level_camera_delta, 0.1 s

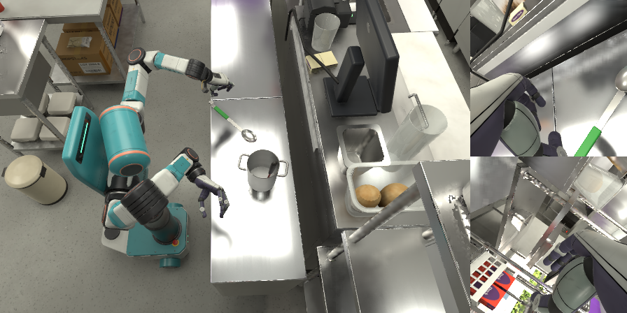R -102 1061 334, -2 13 -99, 100 6 -1, 44, tips 15 18 122, 22 77 123, 4 77 123, -12 77 119, -28 79 107. L -91 1188 969, 0 100 0, -92 0 -39, 23, tips 17 -19 106, 17 -77 105, 6 -36 87, -9 -31 79, -18 -32 71. Camera 1358, -2 88 47, 100 2 0

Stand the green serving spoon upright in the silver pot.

R500500500500500500499t500500500m500500500r500500500l500500500 L494532503500489499491t500492498i501509497m500501497r500501497l501500498
